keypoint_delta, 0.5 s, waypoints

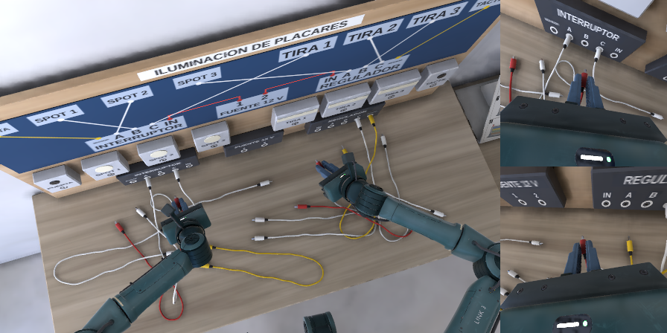R 205 1189 333, -41 70 58, 82 0 57, 10. L -183 1174 225, -32 70 63, 89 0 45, 10. Base. Camera 1269, 0 96 27, 100 0 0

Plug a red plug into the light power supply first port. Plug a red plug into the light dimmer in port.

R500490525537500525524500506 L609497543510501502526501515 B500500500
